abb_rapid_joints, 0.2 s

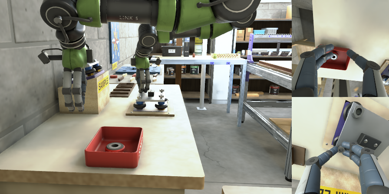R joints -21 17 67 -38 -71 -104, 582 -94 68, -1 0 -100, -69 72 1, 8, tips 0 -14 144, 12 12 146, -12 11 146. L joints 25 19 75 40 -94 90, 562 367 125, 0 0 -100, 38 -93 0, 32, tips 0 25 145, 12 -25 146, -12 -25 147. Torso joints 829. Base. Camera 176 871 291, 36 -90 -24, -93 -37 0
T_ROB_R: MoveAbsJ [-21.2,17.5,66.8,-38.4,-71.4,-104.0], vmax, fine, tool0;
T_ROB_R: g_MoveTo 8.2;
T_ROB_R: Set_thumb [0.0,-13.5,144.2];
T_ROB_R: Set_index [11.5,12.2,145.9];
T_ROB_R: Set_middle [-11.5,11.3,145.6];
T_ROB_L: MoveAbsJ [25.0,18.5,74.8,40.3,-94.4,89.8], vmax, fine, tool0;
T_ROB_L: g_MoveTo 32.4;
T_ROB_L: Set_thumb [0.0,24.8,144.9];
T_ROB_L: Set_index [11.5,-24.5,146.5];
T_ROB_L: Set_middle [-11.5,-24.8,146.5];
Set_torso [829.1];
Set_base [0.0,0.0,0.0];

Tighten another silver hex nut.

T_ROB_R: MoveAbsJ [-21.8,25.1,55.4,-38.9,-90.4,-74.8], vmax, fine, tool0;
T_ROB_R: g_MoveTo 0.0;
T_ROB_R: Set_thumb [0.0,-4.5,141.2];
T_ROB_R: Set_index [11.5,4.7,143.1];
T_ROB_R: Set_middle [-11.5,5.3,143.6];
T_ROB_L: Set_thumb [0.0,24.9,144.9];
T_ROB_L: Set_index [11.5,-25.0,146.4];
T_ROB_L: Set_middle [-11.5,-24.6,146.5];
Set_base [0.1,-0.2,0.0];
